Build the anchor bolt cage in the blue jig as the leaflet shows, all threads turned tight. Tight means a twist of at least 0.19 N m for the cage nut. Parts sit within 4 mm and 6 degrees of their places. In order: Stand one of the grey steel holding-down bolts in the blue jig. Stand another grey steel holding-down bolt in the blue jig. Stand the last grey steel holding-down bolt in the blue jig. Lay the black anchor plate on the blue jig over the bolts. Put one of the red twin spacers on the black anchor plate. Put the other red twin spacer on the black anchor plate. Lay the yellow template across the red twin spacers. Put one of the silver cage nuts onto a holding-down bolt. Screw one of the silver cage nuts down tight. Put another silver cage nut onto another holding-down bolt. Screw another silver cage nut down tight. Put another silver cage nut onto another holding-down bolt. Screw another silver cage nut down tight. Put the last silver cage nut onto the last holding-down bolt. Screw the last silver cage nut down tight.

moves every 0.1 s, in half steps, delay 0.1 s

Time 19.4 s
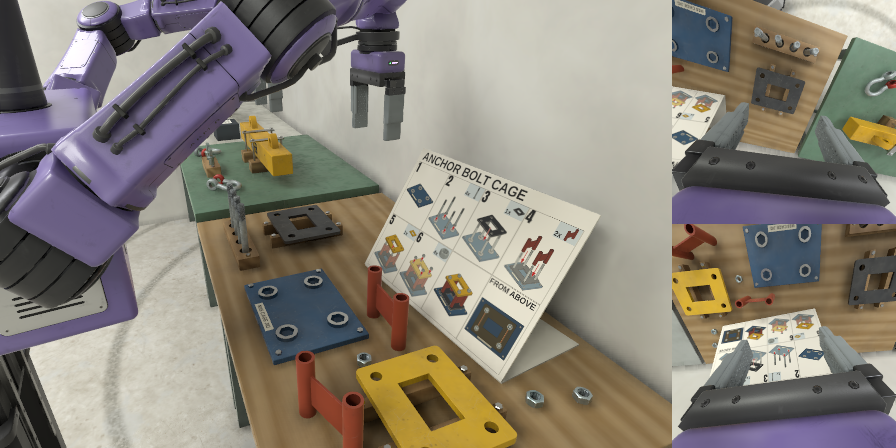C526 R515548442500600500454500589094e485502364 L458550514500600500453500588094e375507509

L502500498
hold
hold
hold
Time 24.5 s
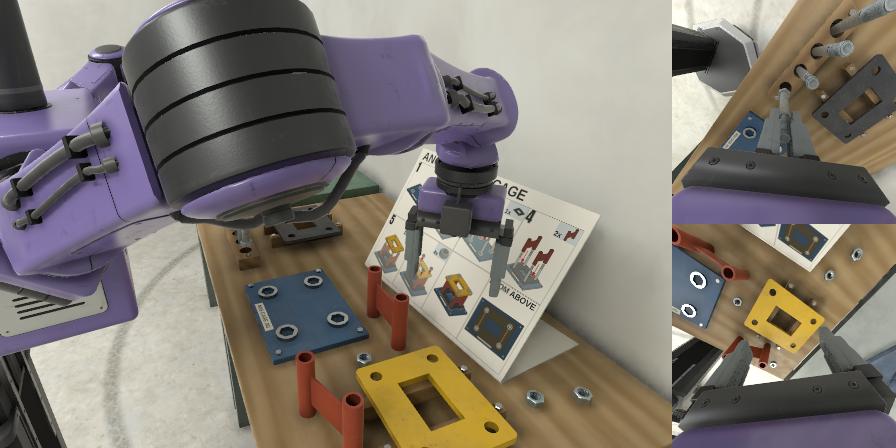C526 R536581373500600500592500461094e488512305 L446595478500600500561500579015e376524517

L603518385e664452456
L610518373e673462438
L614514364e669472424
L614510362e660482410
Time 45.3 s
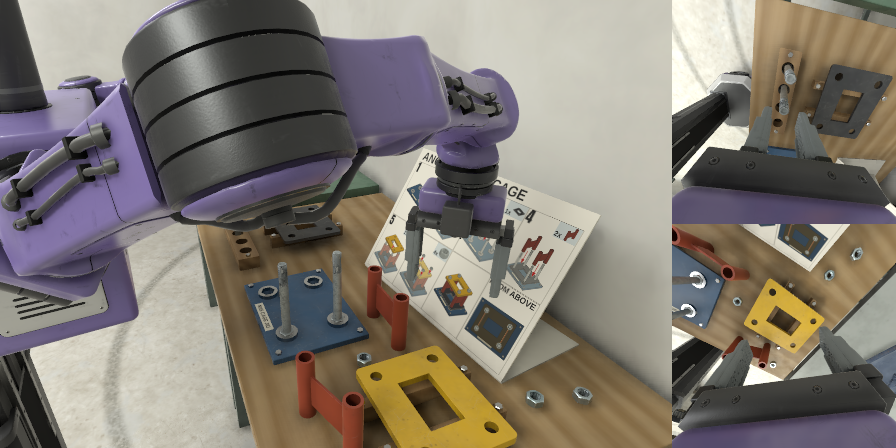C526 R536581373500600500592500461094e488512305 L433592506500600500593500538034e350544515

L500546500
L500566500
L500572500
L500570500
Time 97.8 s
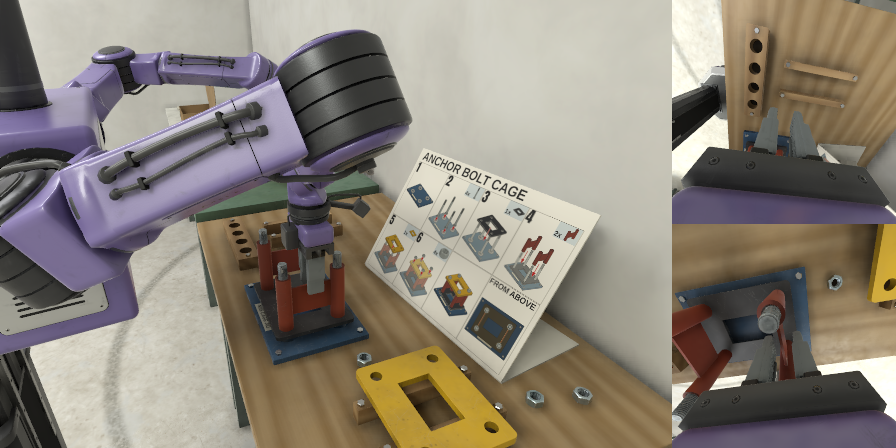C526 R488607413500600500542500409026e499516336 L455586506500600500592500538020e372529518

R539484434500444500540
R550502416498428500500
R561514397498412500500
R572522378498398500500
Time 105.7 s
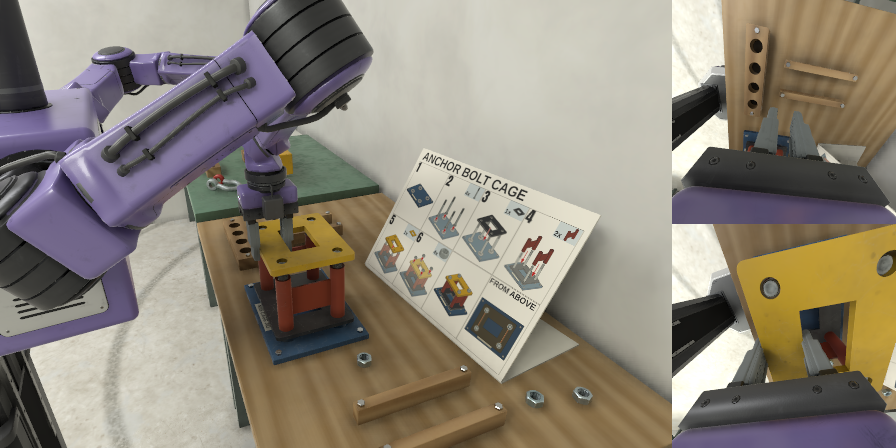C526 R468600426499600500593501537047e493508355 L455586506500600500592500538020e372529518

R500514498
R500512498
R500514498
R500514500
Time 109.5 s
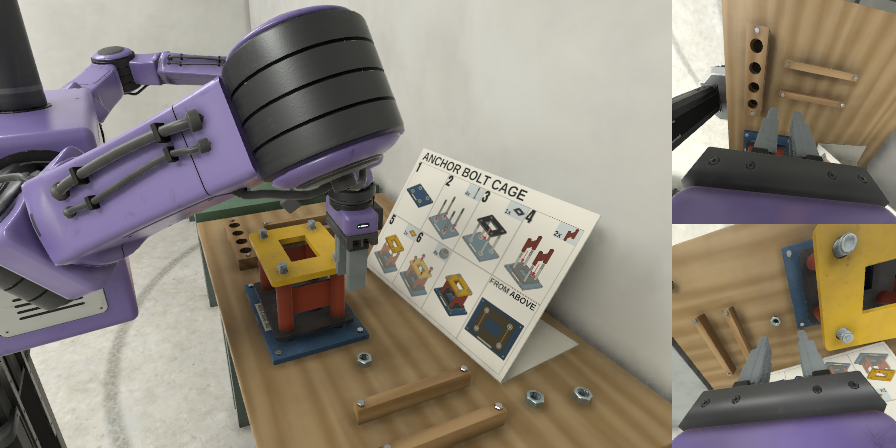C526 R506602398499600500461500592038e497517320 L455586506500600500592500538020e372529518

R519614483500478500500
R512584489500484500500
R506550494
hold
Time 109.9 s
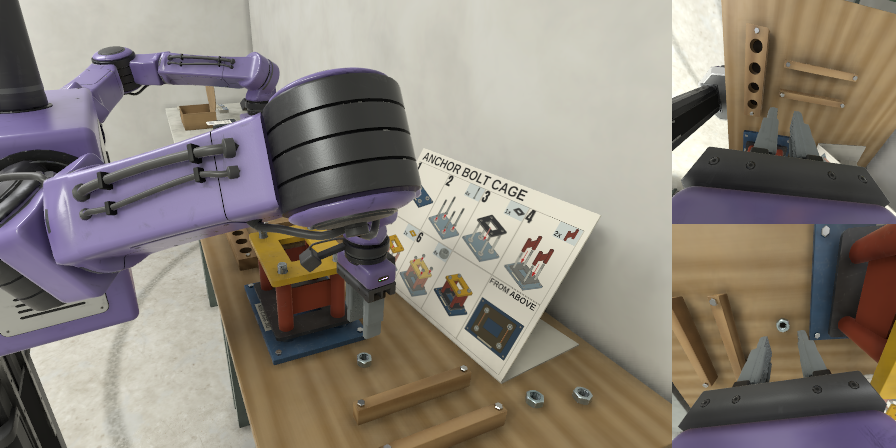C526 R509619395499600500450500586038e500523323 L455586506500600500592500538020e372529518

hold
hold
hold
hold
hold
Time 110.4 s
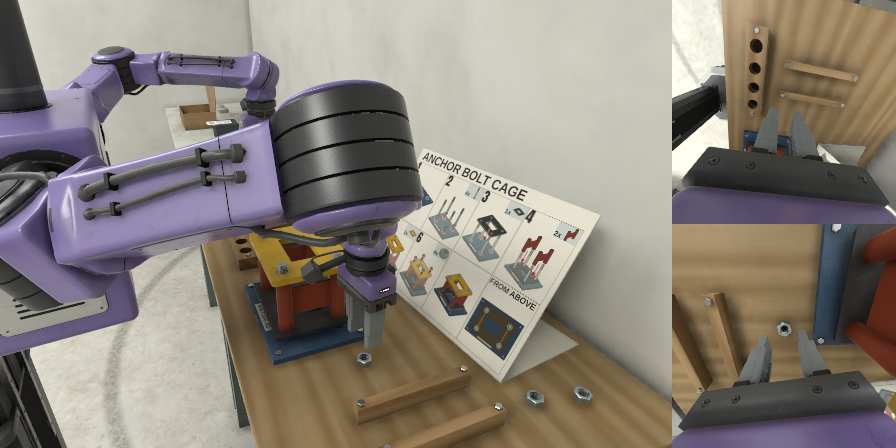C526 R509621395499600500449500586038e500524323 L455586506500600500592500538020e372529518

R500518502
R500536502
R500554502
R500560500
R500558500
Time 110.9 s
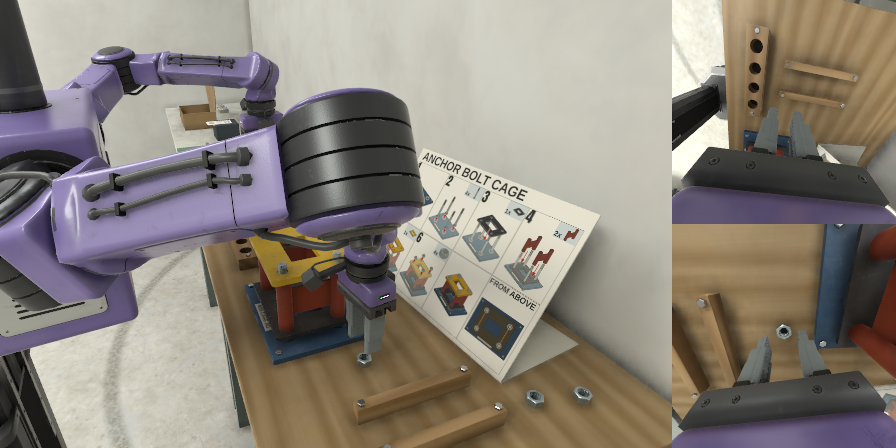C526 R509627395499600500449500586038e502527325 L455586506500600500592500538020e372529518

R500552500
R498536500
hold
R500508500
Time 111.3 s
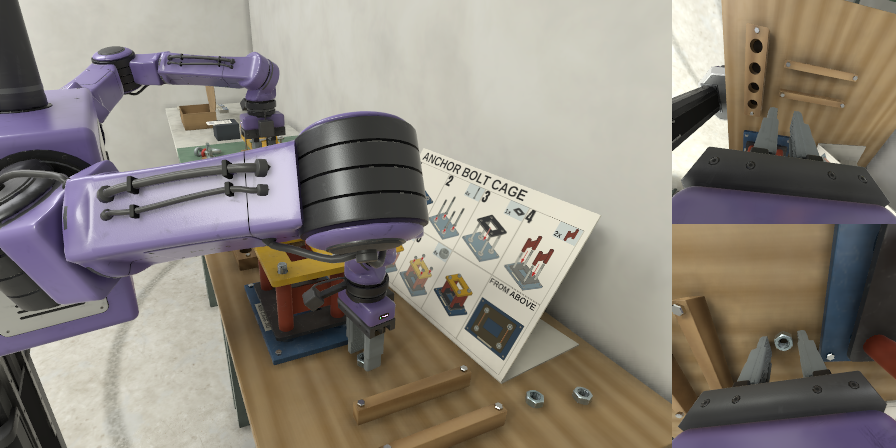C526 R509634395499600500449500586038e503530328 L455586506500600500592500538020e372529518

hold
hold
R500500500500500500462
hold
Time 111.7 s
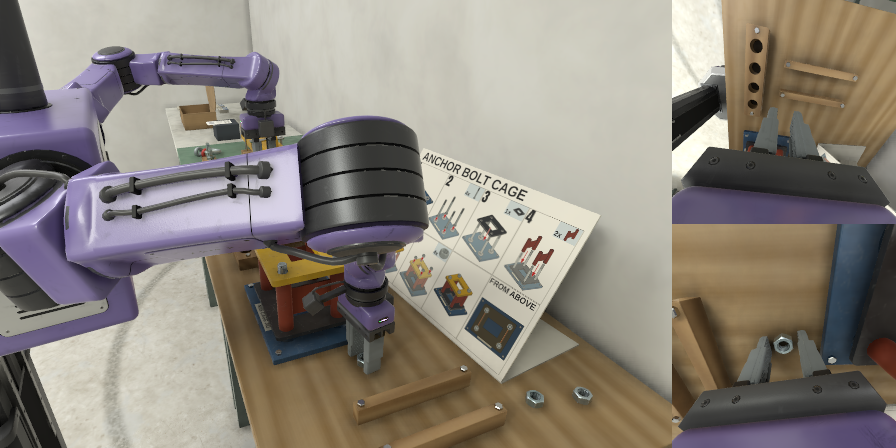C526 R509635395499600500449500586038e503531328 L455586506500600500592500538020e372529518

hold
hold
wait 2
R500474500
R500444500
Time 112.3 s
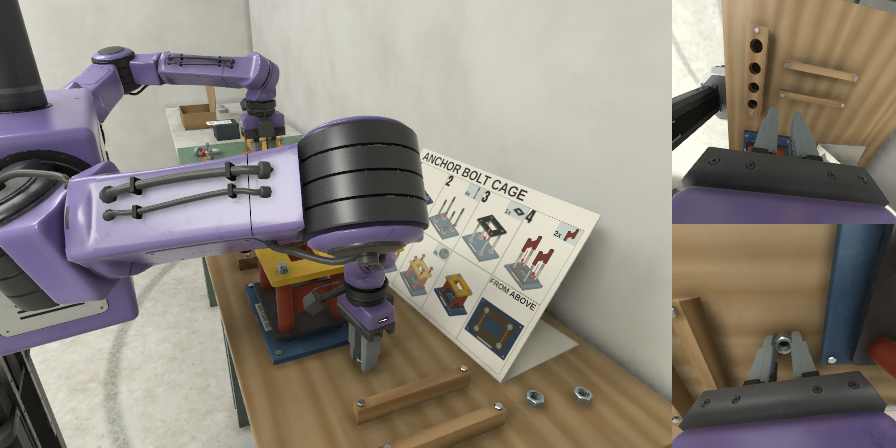C526 R509635395499600500449500586023e503530328 L455586506500600500592500538020e372529518

R496404500
R490376504500498500500
R473362511500486500500
R453358520500470500500
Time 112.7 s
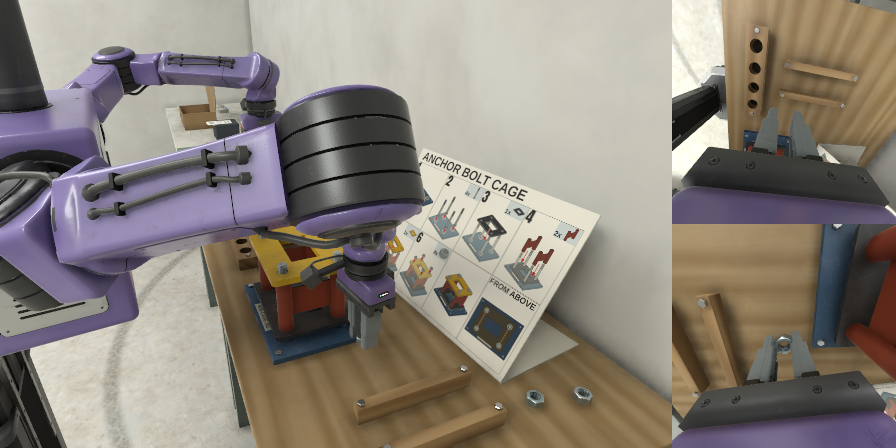C526 R509621396500600500448500586023e501525324 L455586506500600500592500538020e372529518

R435362529498458500500
R422370536498450500500
R402390545498440500500
R386414550500432500500
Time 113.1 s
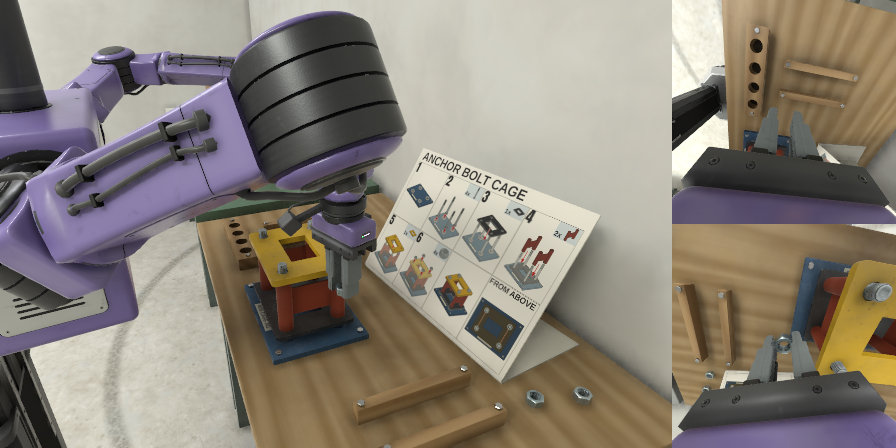C526 R497597401500600500428500570023e495512322 L455586506500600500592500538020e372529518

R380444552500426502500
R386470552500428502500
R412496540500444502500
R437514527500462502500
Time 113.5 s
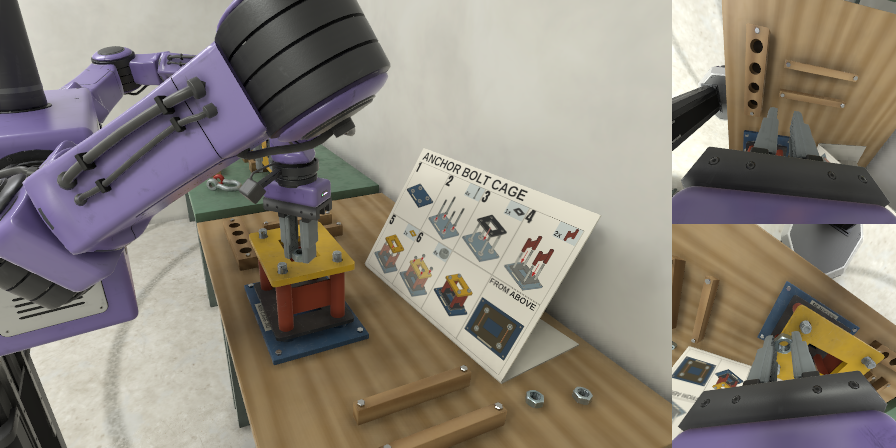C526 R479590409500600500408500539023e494507331 L455586506500600500592500538020e372529518

R467518514
R484512507
hold
hold
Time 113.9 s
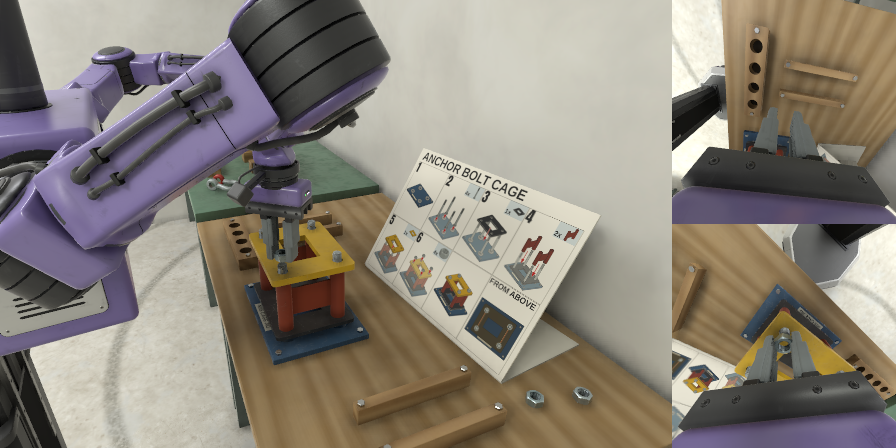C526 R475592410500600500405500531023e494507334 L455586506500600500592500538020e372529518

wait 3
R500502498
R500506498
R498510496
R498514498
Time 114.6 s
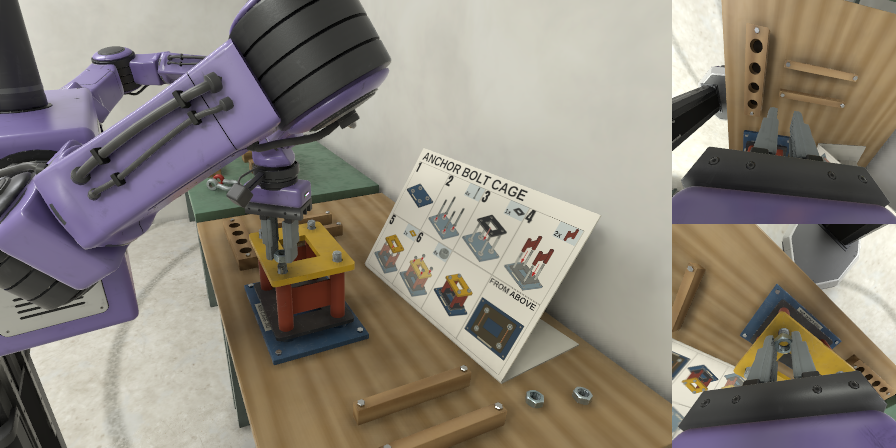C526 R475593410500600500405500531023e494508334 L455586506500600500592500538020e372529518

R498514498
R500514500
R500514500
R500514500
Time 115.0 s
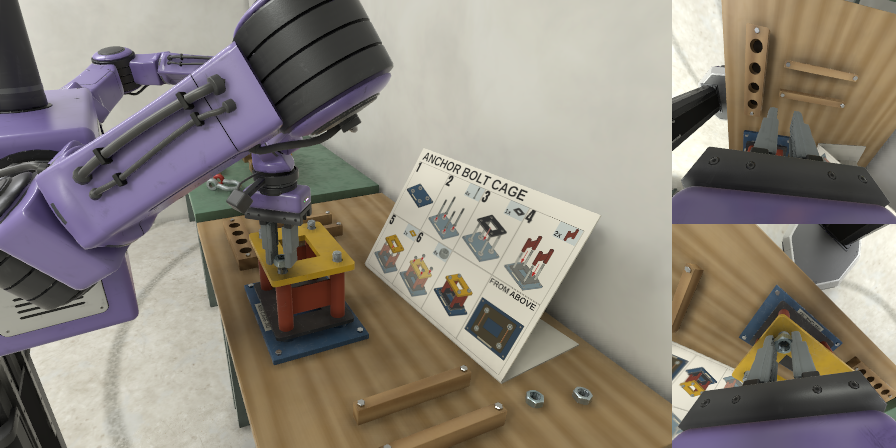C526 R475595410500600500405500531023e495508335 L455586506500600500592500538020e372529518

R500512500
R500500500
hold
hold
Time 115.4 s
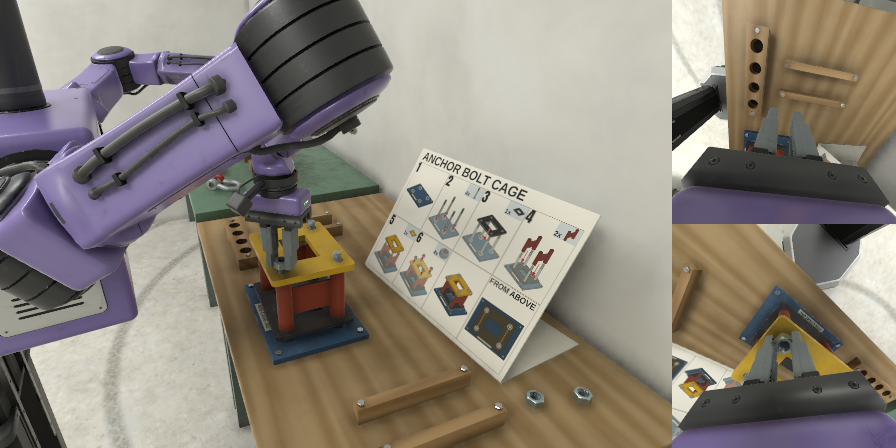C526 R475596410500600500405500531023e495509335 L455586506500600500592500538020e372529518

hold
hold
hold
R500500500500548500500
R500500500500596500500
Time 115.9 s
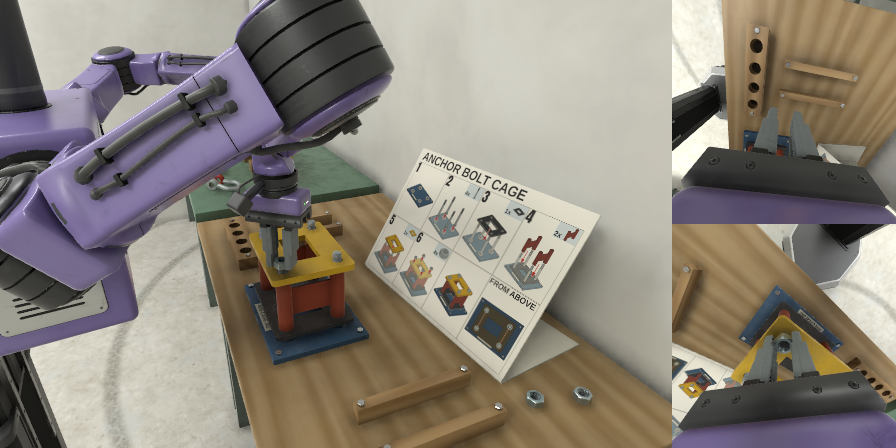C526 R475596410500600500406500534023e495509335 L455586506500600500592500538020e372529518

R500500500500638500500
R500500500500654500500
R500500500500658500500
R500500500500660500500
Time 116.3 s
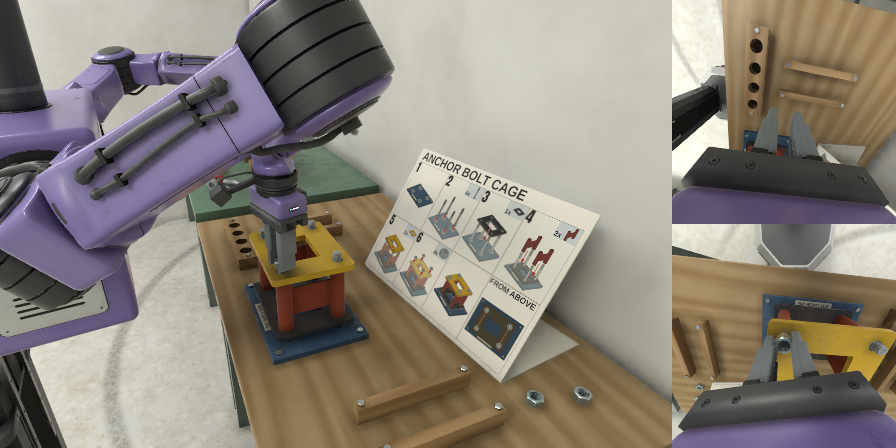C526 R475596410500600500447500585023e495509335 L455586506500600500592500538020e372529518

R500500500500660500500
R500500498500662500500e496494500
R500500498500662500500
R500500498500662500500
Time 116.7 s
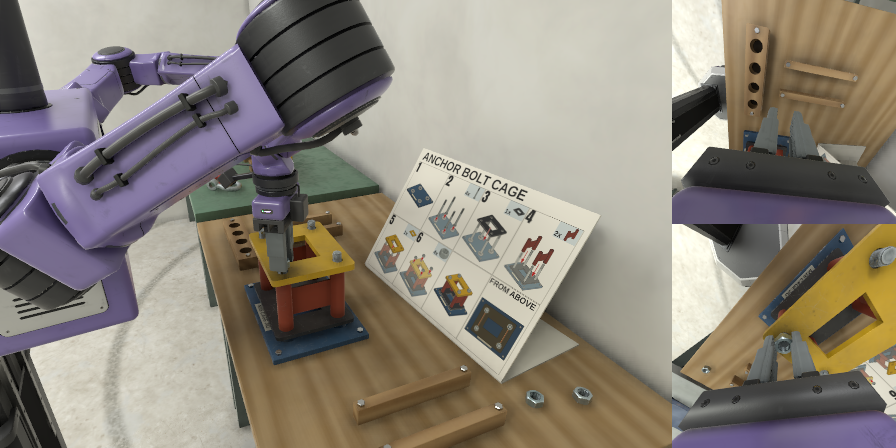C526 R475596410500600500540500592023e495508335 L455586506500600500592500538020e372529518

R500500498500662500500
R500500498500662500500
R500500498500662500500
R498500498500662502500
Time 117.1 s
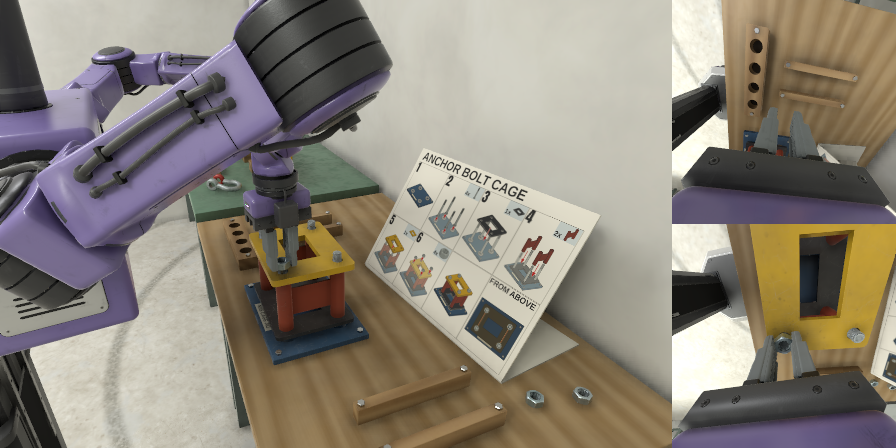C526 R475596410500600500592500538023e495508335 L455586506500600500592500538020e372529518

R498500498500662502500
R498500498500662502500e496494502
R498500498500662502500
R498500500500662502500
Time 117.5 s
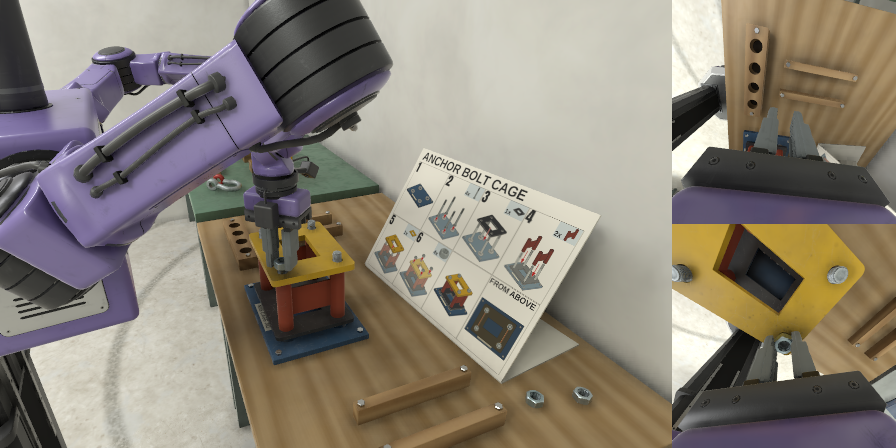C526 R475596410500600500589500454023e495508335 L455586506500600500592500538020e372529518

R498500500500662502500
R498500500500662502500
R498500500500662502500
R498500500500662502500
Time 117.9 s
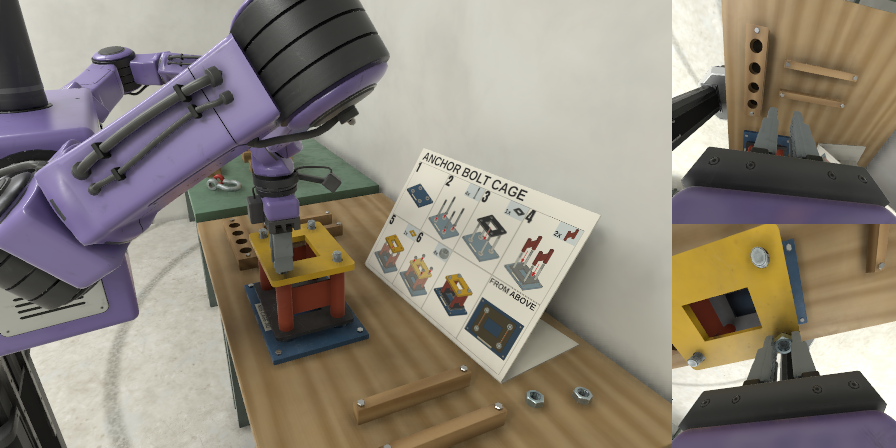C526 R475596410500600500511500401023e494507336 L455586506500600500592500538020e372529518

R498500500500662500500
R498500500500654500500
R498498500500612500500e496494500
R498498500500566502500
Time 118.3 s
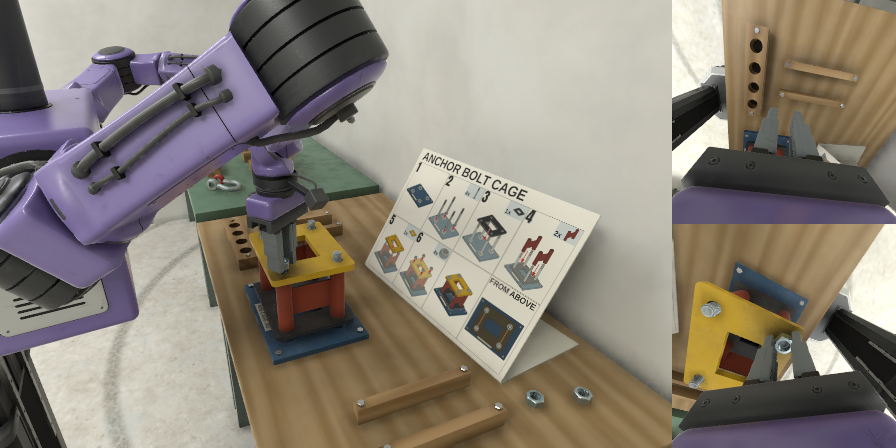C526 R475596410500600500435500424023e494507336 L455586506500600500592500538020e372529518

hold
hold
hold
hold
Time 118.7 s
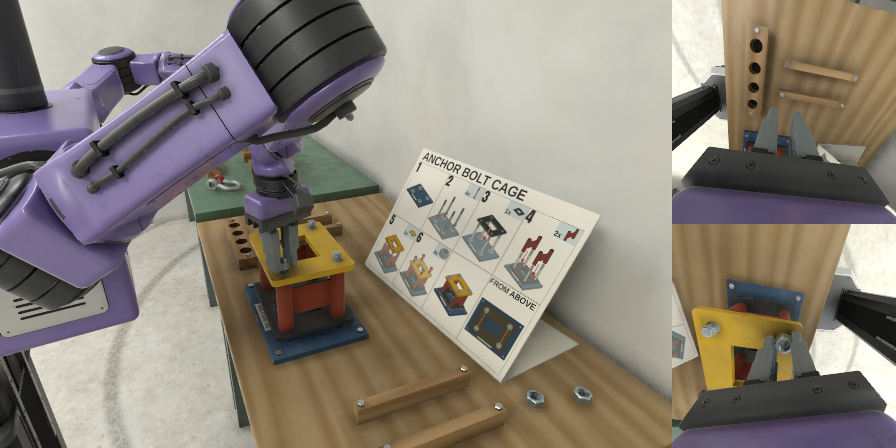C526 R475596410500600500426500433023e493506336 L455586506500600500592500538020e372529518

R498498500500450500511
R498498500500400500500
R498500500500360500500
R500500500500342500500
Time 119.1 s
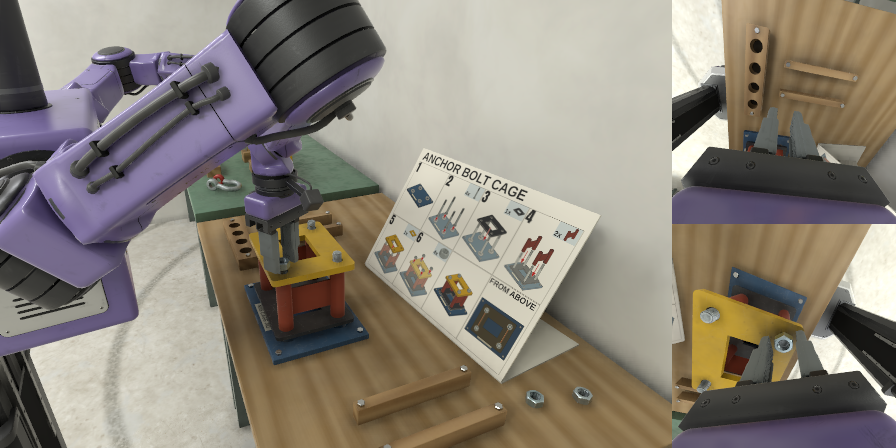C526 R475596410500600500449500414034e494506336 L455586506500600500592500538020e372529518

R500502498500338500500
R500500498500334500500
R500500500500334500500
R500500500500334502500e500500498
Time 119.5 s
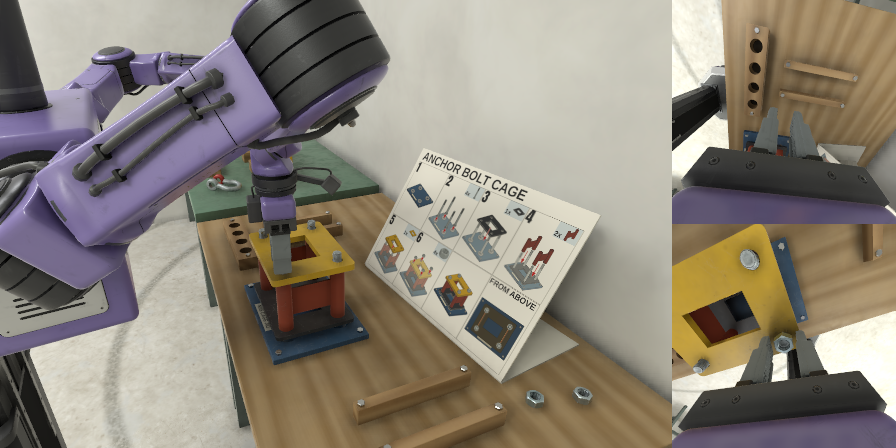C526 R475596410500600500543500410034e494508336 L455586506500600500592500538020e372529518

R500500500500334502500
R500500500500334500500
R500500500502334500500
R500500500502334500500
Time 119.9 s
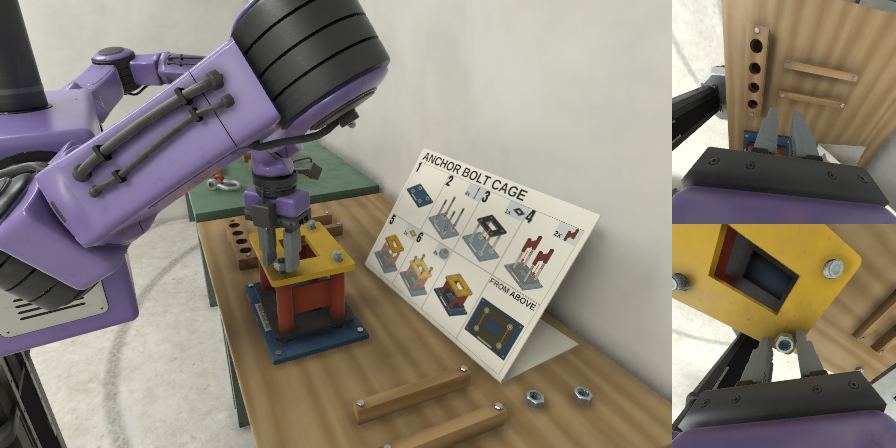C526 R475596410500600500597500477034e494508336 L455586506500600500592500538020e372529518

R500500500500334500500
R500500500500334500500
R500500500500334500500
R500500500500334500500
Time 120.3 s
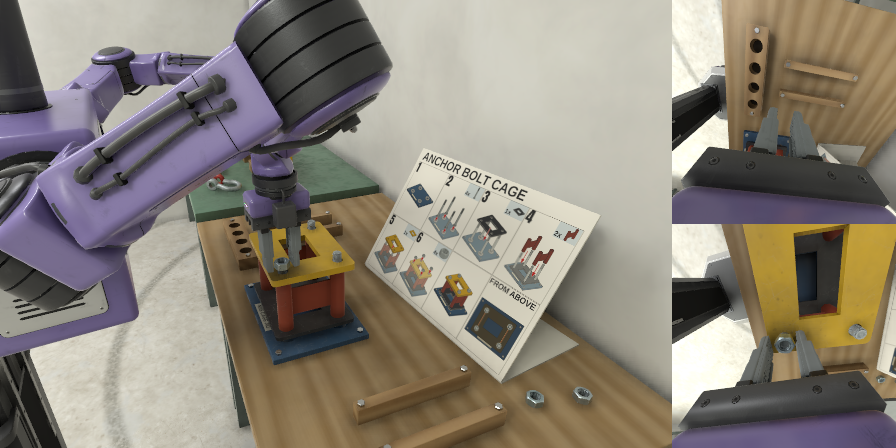C526 R475596410500600500579500562034e495509335 L455586506500600500592500538020e372529518

R500500500500334500500
R500500500500334500500
R500500500500334500500e500496500
R500500500500334500500
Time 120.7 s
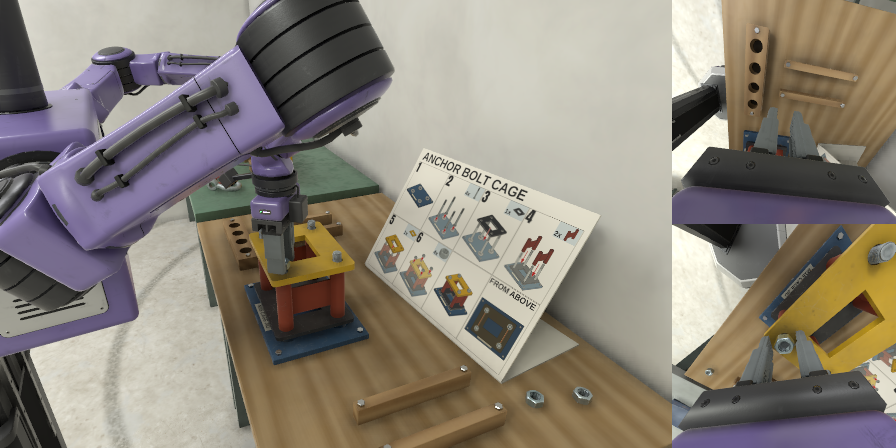C526 R475596410500600500512500599034e495509335 L455586506500600500592500538020e372529518

R500500498500334500500
R500500498500336500500
R500500500500350500500
R500498500500376500500
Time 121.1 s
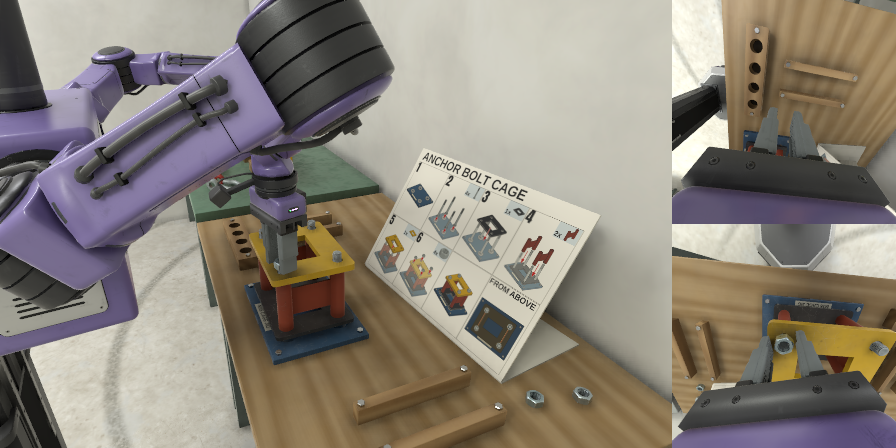C526 R475596410500600500430500572034e495509335 L455586506500600500592500538020e372529518

R500498500500446500500
R500500500500520500466
R500500500500590500500
R500500500500632500500
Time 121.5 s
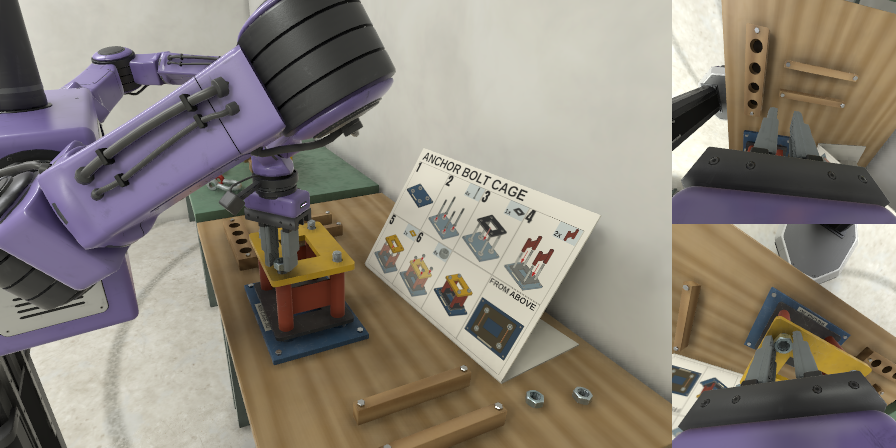C526 R475596410500600500414500551024e495509335 L455586506500600500592500538020e372529518

R500500500500654500500e496496502
R500500500500662500500
R500500500500664500500
R500500500500666500500
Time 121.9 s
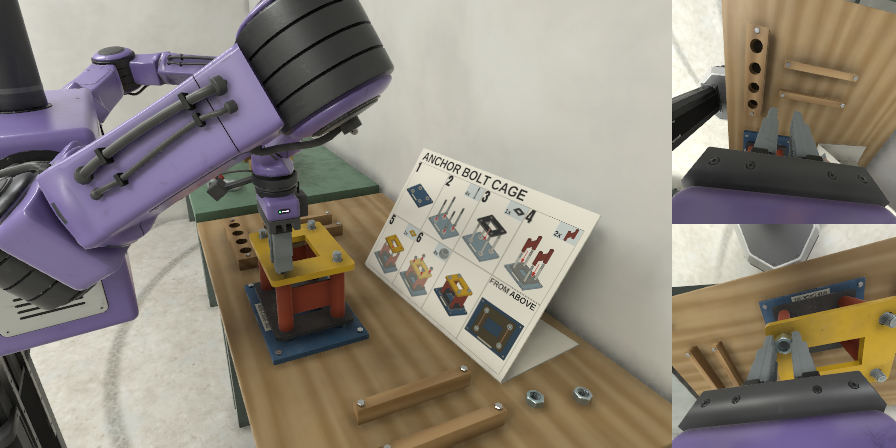C526 R475596410500600500487500599023e495509335 L455586506500600500592500538020e372529518

R500500500500666500500
R500500500500666500500
R500500498500666500500
R500500498500666500500e498496502
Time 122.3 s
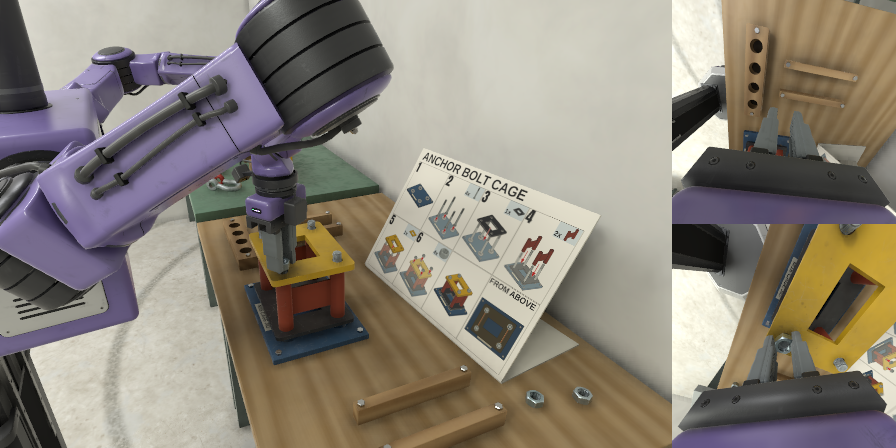C526 R475596410500600500569500572023e495509335 L455586506500600500592500538020e372529518

R500502498500666500500
R500502498500666500500
R498502498500666502500
R498502498500666502500
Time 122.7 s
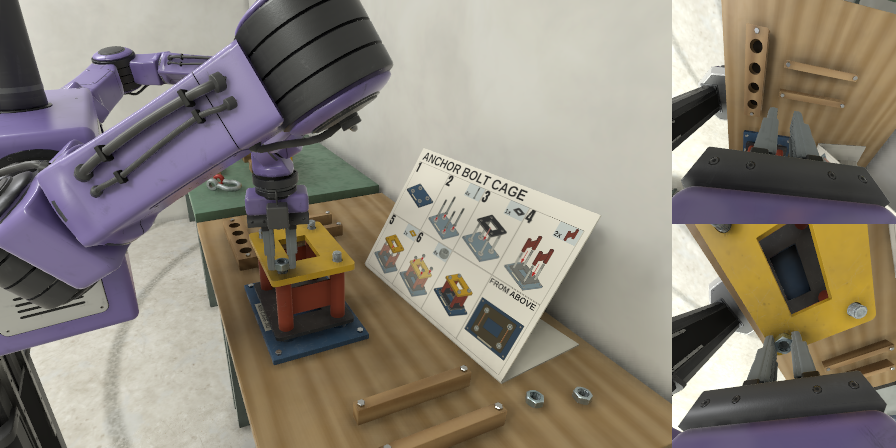C526 R475596410500600500600500491023e495508335 L455586506500600500592500538020e372529518

R498502498500666502500e496494502
R498502498500666502500
R498502498498666502500
R498502498498666502500
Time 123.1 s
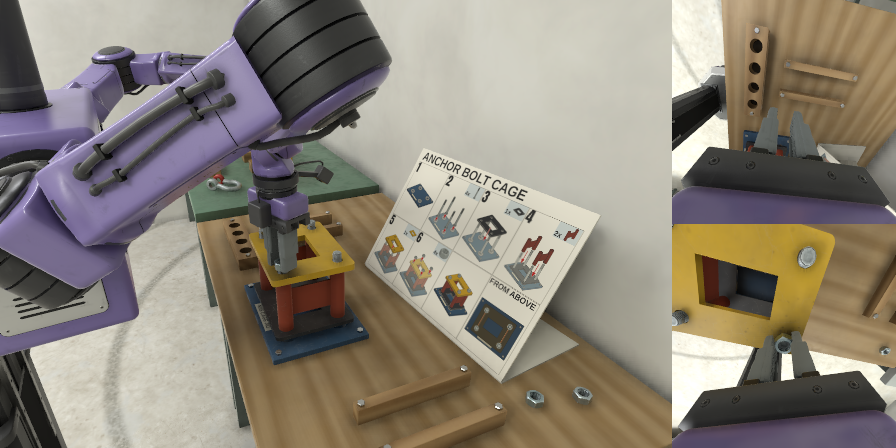C526 R475596410500600500555500417023e494507336 L455586506500600500592500538020e372529518

R498502498500666502500
R496502498500668502500
R496502498500668502500
R496502500500658502500
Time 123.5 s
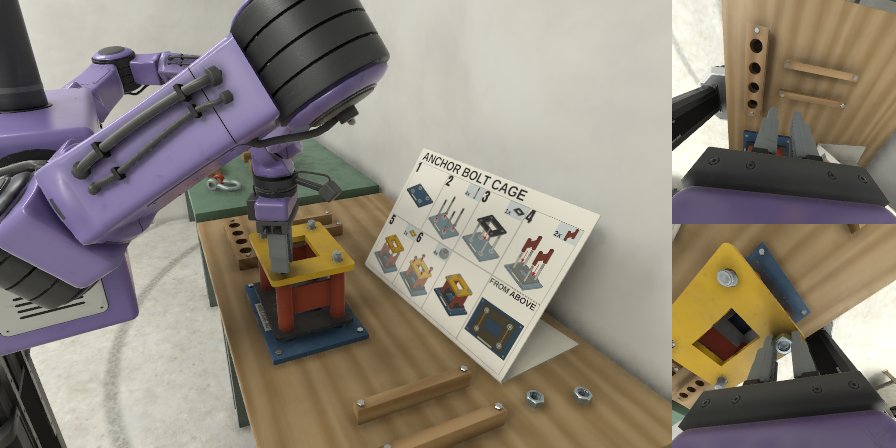C526 R475596410500600500469500405023e494507336 L455586506500600500592500538020e372529518

R496502500500616502500
R498502500500568502500
hold
hold
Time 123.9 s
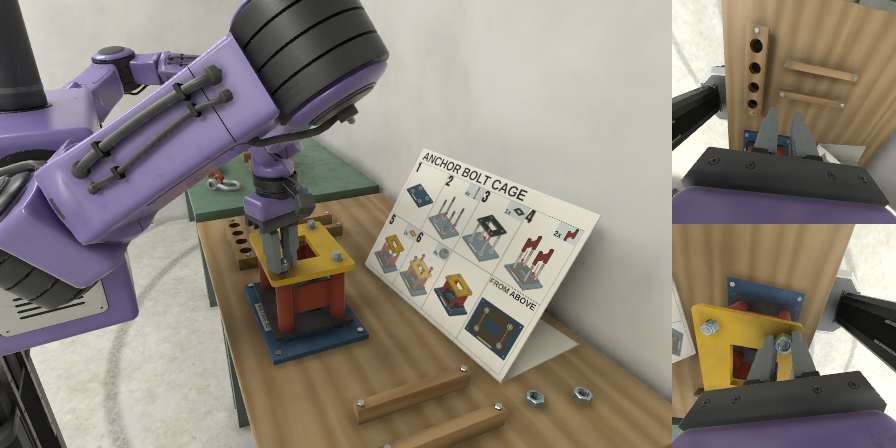C526 R475596410500600500427500432023e494507336 L455586506500600500592500538020e372529518

hold
hold
R500500500500500500500
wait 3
R498500500500450500511
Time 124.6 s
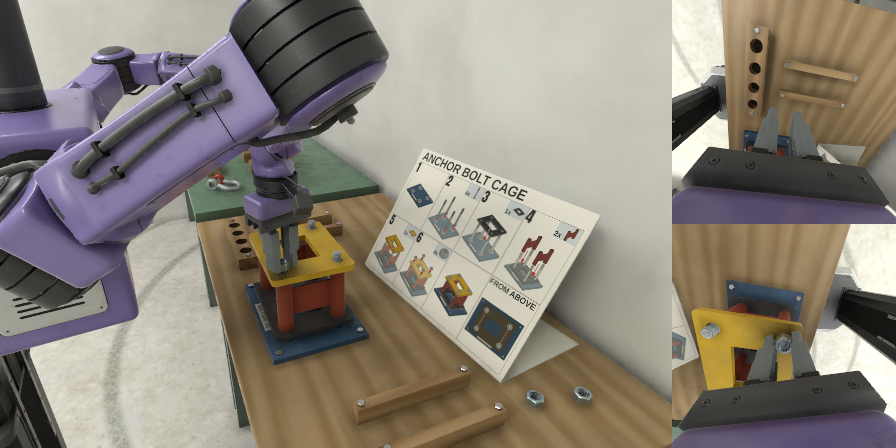C526 R475596410500600500426500433023e494507336 L455586506500600500592500538020e372529518

R496502500500400500500
R496502500500358500500
R498500500500340500500
R500500500500336500500
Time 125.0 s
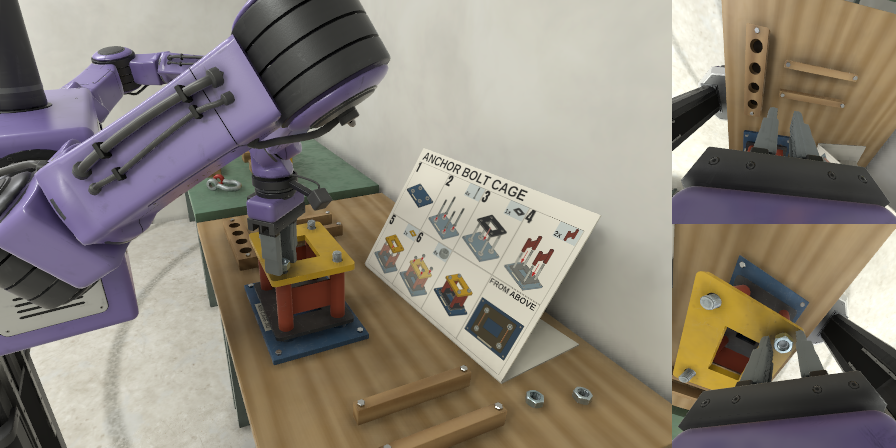C526 R475597410500600500478500403034e494508336 L455586506500600500592500538020e372529518

R500500500500334500500
R500500500500334500500
R500500500500334500500
R500500500500334500500
